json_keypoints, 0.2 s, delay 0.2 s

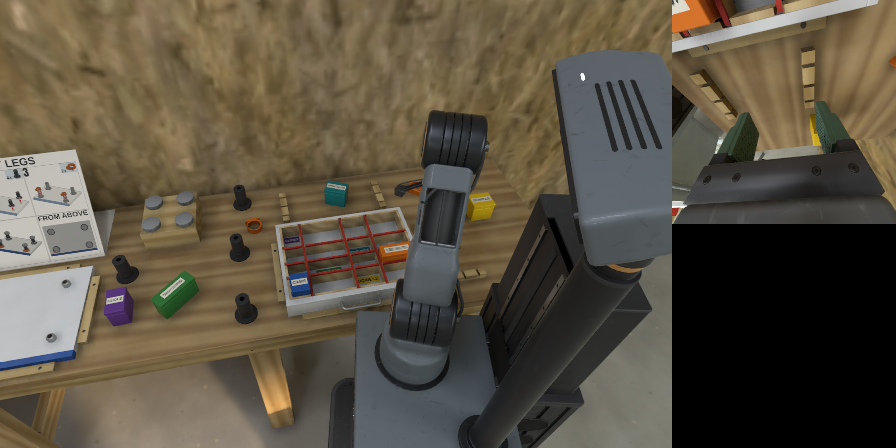R -37 -407 125, -17 -4 -98, 25 -97 0, 71. Base. Camera 192 444 957, 4 -69 -73, -100 -5 -1
{"arm": {"points": [-16.0, -402.0, 243.0, -48.1, -363.0, 125.1, -25.8, -450.9, 124.9]}, "base": [0.0, 0.0, 0.000]}

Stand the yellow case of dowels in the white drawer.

{"arm": {"points": [-80.8, -466.5, 237.0, -128.7, -431.8, 123.2, -106.5, -519.6, 123.1]}}
